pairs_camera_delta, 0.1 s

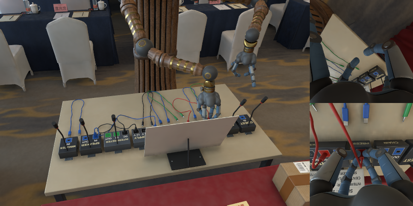R 311 91 1376, 7 88 47, 82 21 -53, 14, tips 0 -17 177, 18 1 178, 1 17 177, -15 -1 177. L 584 -181 1584, 0 80 60, 98 -12 16, 25, tips 0 22 163, 146 0 158, 0 -22 162, -145 0 157. Base. Camera 965, 0 -80 -60

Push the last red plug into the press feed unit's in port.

R: position x=+0 y=+1 z=+1 grip=+4 thumb thumb_x=+0 thumb_y=-2 thumb_z=-1 index index_x=+1 index_y=+0 index_z=-1 middle middle_x=+0 middle_y=+2 middle_z=-1 ring ring_x=-2 ring_y=+0 ring_z=-1 | L: position x=+0 y=+0 z=+0 grip=-1 thumb thumb_x=+0 thumb_y=+0 thumb_z=-1 index index_x=+0 index_y=+0 index_z=+0 middle middle_x=+0 middle_y=+0 middle_z=+0 ring ring_x=+0 ring_y=+0 ring_z=+0 | base forward=+0 left=+0 turn_left=+0.0
